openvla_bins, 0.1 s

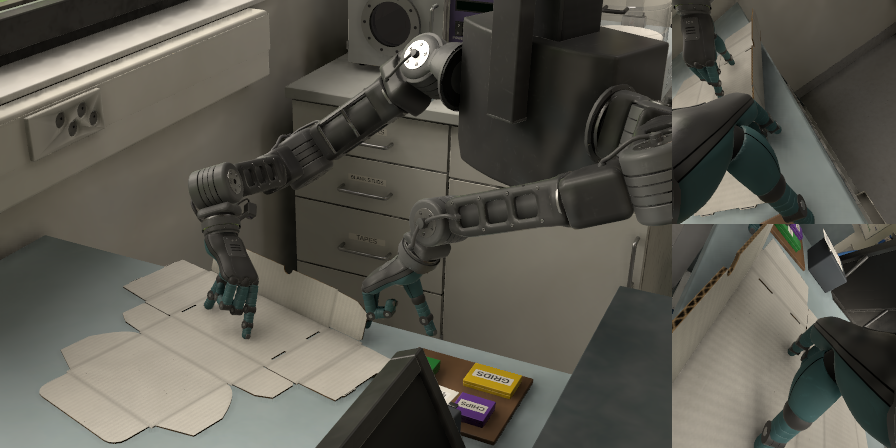R -180 156 1629, -26 94 22, 60 34 -73, 73, tips 14 -13 122, 15 105 124, 6 44 74, -10 40 66. L 97 162 1567, 14 92 37, 88 6 -47, 70, tips 15 12 123, 16 -102 125, 6 -44 74, -10 -40 66. Base. Camera 859, -1 -90 -43

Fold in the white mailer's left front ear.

128 128 128 128 128 128 154 128 128 128 128 128 128 128 128 128 128 128 128 124 129 124 128 128 128 185 128 128 128 128 128 128 128 128 128 128 128 128 128 128 128
